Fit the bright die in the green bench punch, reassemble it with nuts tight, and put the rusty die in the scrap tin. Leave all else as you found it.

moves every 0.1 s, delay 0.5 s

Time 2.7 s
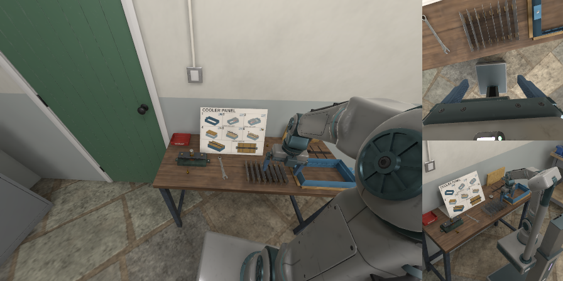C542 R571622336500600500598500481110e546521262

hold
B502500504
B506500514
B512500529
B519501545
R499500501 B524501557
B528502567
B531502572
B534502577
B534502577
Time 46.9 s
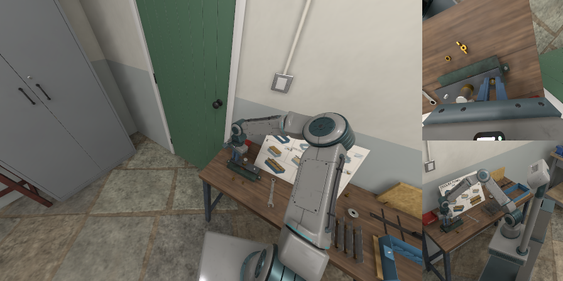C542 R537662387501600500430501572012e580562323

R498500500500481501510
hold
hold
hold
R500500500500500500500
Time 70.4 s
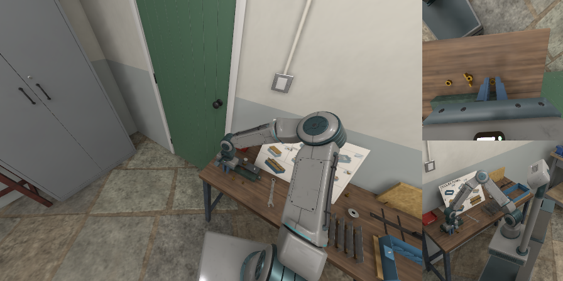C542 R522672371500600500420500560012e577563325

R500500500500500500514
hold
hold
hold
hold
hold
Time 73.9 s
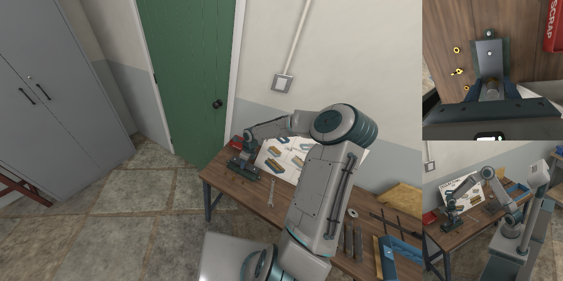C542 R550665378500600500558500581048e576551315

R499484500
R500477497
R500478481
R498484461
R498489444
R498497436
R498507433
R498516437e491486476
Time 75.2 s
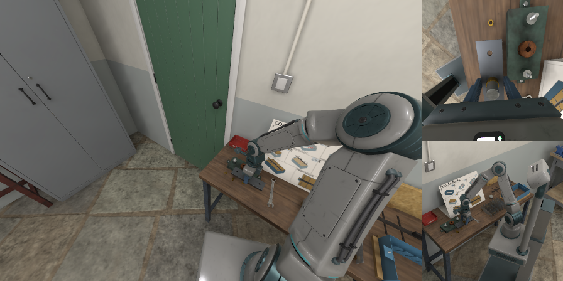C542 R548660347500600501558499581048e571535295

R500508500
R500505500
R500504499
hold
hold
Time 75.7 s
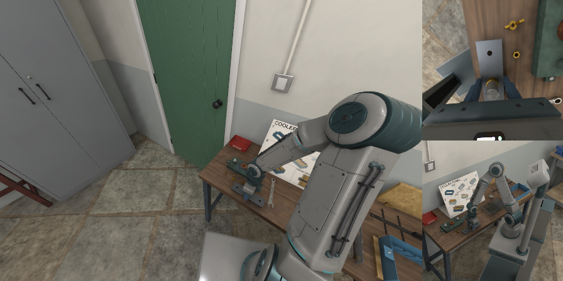C542 R548673336500600500558500581048e569536299

R500501500500500500514
hold
R500501500
hold
hold
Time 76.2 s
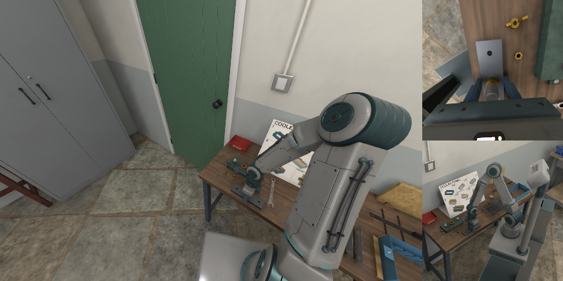C542 R548676336500600500558500582048e569538303

hold
R500489499
R499478501499500500497
R492470506
R485469515500500500500
R485474531
R491481545
R501489554
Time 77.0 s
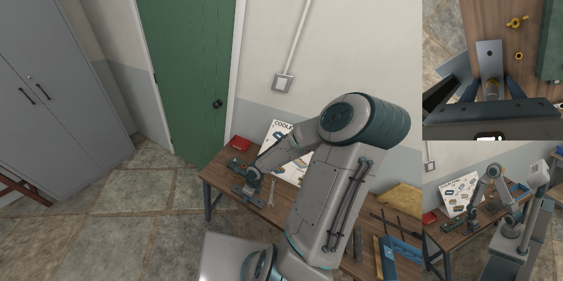C542 R548675336500600500558500582062e569538301

R509493556
R515497555e517524527
R516500553
R512505542
R505508528
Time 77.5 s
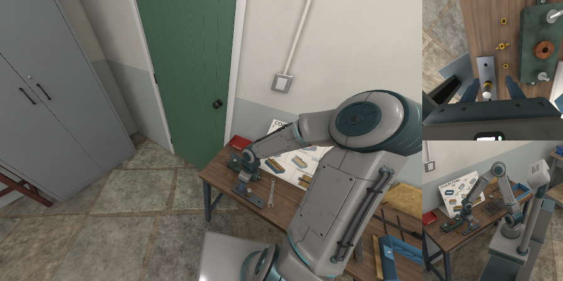C542 R543661348500600500558500581059e569535297

R501507513
hold
hold
hold
R501509500
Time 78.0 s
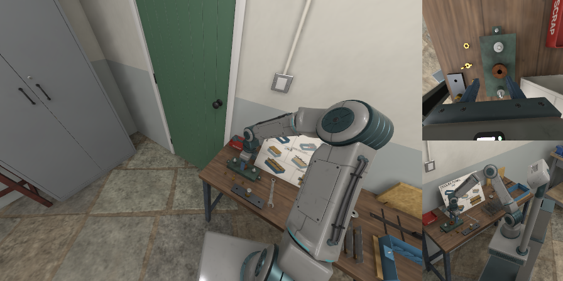C542 R549660374500600499558501581059e576547310

R502518500
R501519500
R500514500
R500509500
R500507500
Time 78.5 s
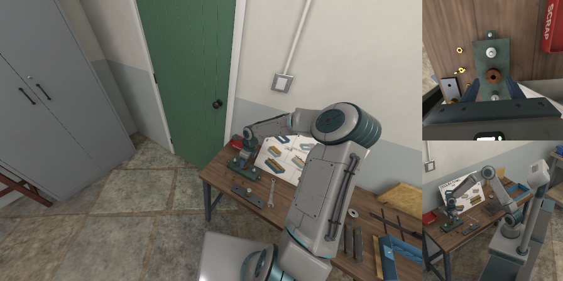C542 R549662378500600500558500581059e576549313

hold
hold
R500500500
R500500500500500500460
R500500500500500500460
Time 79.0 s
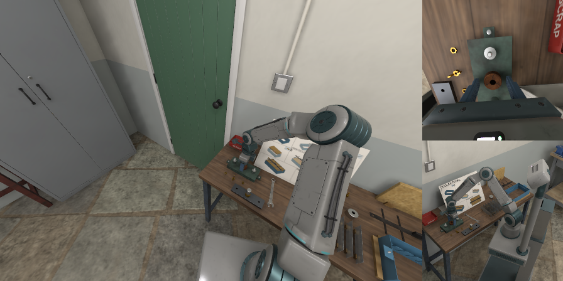C542 R550669378500600500558500581059e576553317

R500500500500500500460
R500500500500500500490
R500500500500500500490
R500500500500500500490
hold
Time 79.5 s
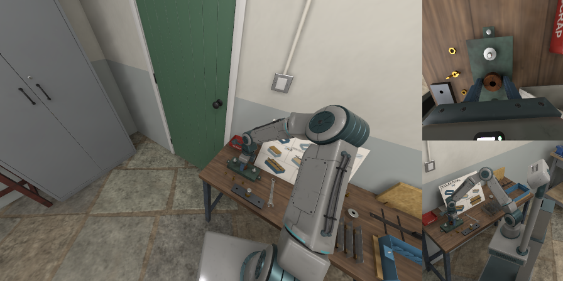C542 R550670378500600500558500581039e576553317

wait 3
R500496500
R500493500
R500488500
R500485503
R501478516
R503475532
R504480548
R504488559e499531529
R505495564
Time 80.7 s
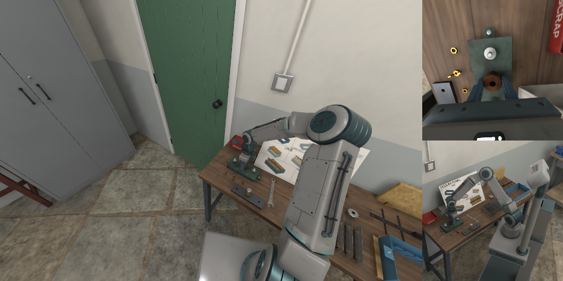C542 R550668378500600500558500581040e576552316

R505498564
R505501561
R504503558
R504507547
R502511533
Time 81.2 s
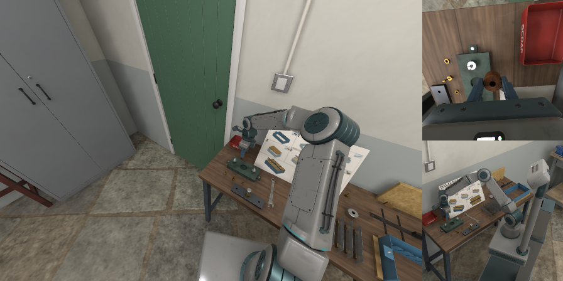C542 R551659396500600499558501581040e576558322

R502509518
hold
hold
R500499500
hold
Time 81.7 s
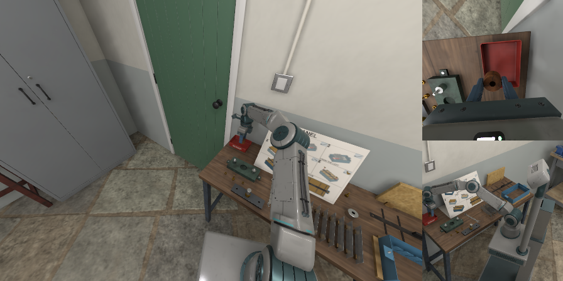C542 R554660425499600499558501581040e566583340

R500500500
R502507499
R503518499
R503523499
R501518499
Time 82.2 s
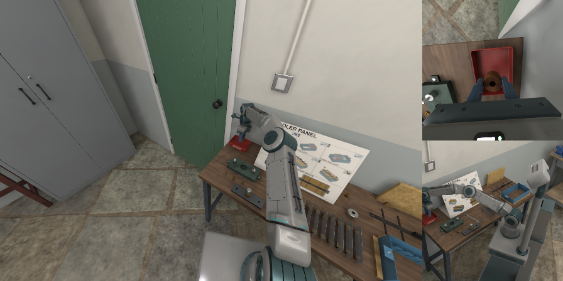C542 R554662430500600500558500581040e563590343

R500512499
R500508500
R500505500
hold
hold
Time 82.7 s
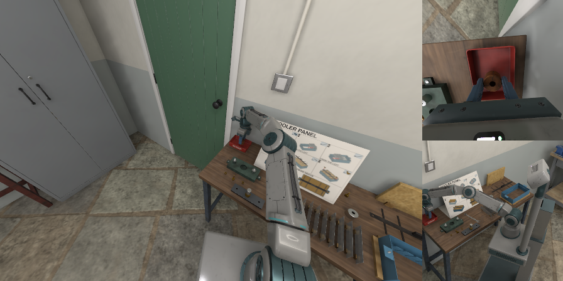C542 R555669430500600500558500581040e564592344

R500500500
hold
R500501500500500500510
hold
hold
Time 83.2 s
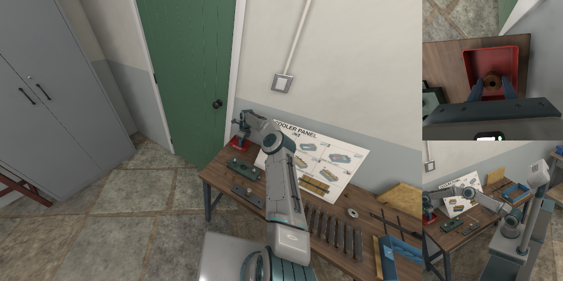C542 R555673430500600500558500581040e564594344

hold
R500488500
R499476498
R492468488501503500500e508470490
R484470474500507500500
R480476458500509500500
R481484446500511500514
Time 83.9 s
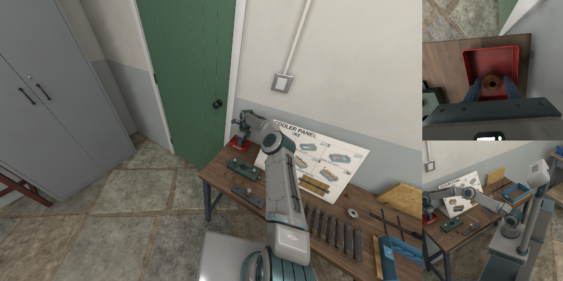C542 R555673430500600500558500581050e564594344

R490491438499512500500
R501495436499512500500
R513498437499512501500
R522500439499512501500e516464460
R531500443499512501500e516470460
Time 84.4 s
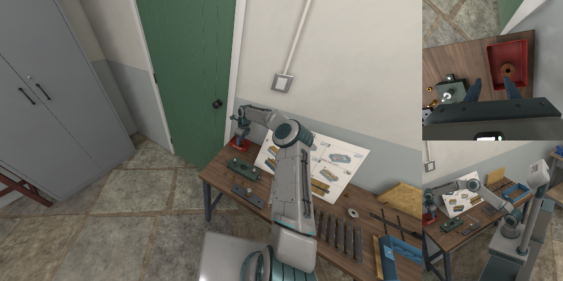C542 R549659417500600501566499575052e568577337

R537500447499512500500e514473461
R542500450499512500500
R545500453499512500500
R547501456499512500500
R548500458500512500500
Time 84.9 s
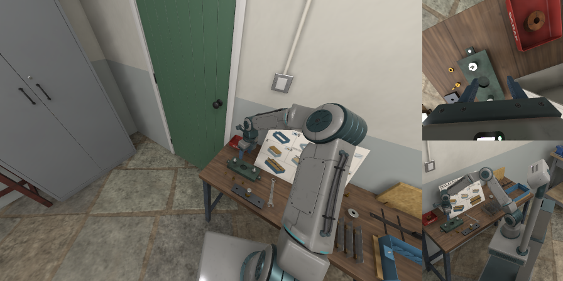C542 R553657386500600501580500560064e573552317

R550500460500512500500
R552500462500512500500
R553500464499512500500
R554500465499511500500e516498474
R555500467500511500500
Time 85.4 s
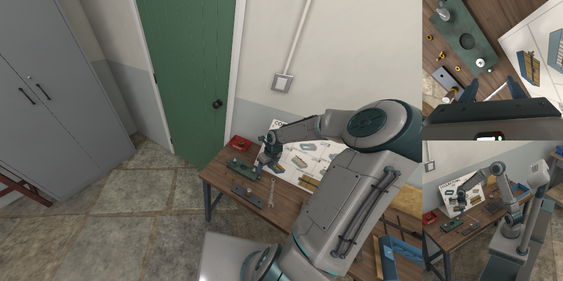C542 R572657363500600500590500543064e579540298

R556501468500512500500
R556500470500512500500
R556500471500512500500
R558500471500512500500
R558500472500511500500
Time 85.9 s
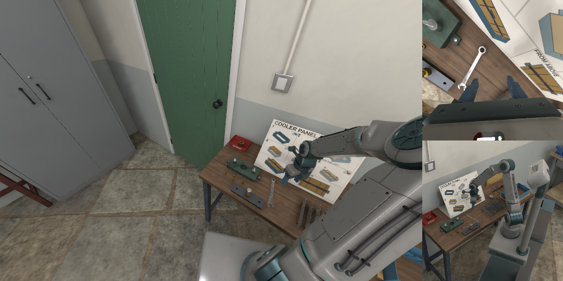C542 R599657344500600500597500523064e586536283

R559502474499511499500e523513486
R559504476499512499500
R559509477500512500500
R556513480500512500500
R542517485500510499500
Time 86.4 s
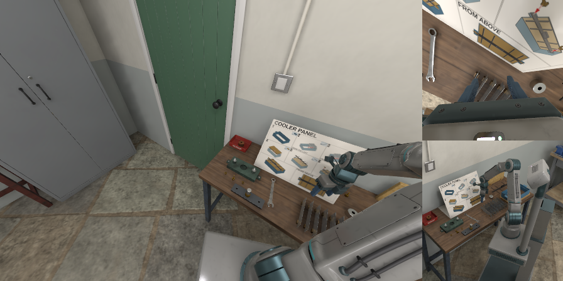C542 R631657326499600501600501500064e594538273

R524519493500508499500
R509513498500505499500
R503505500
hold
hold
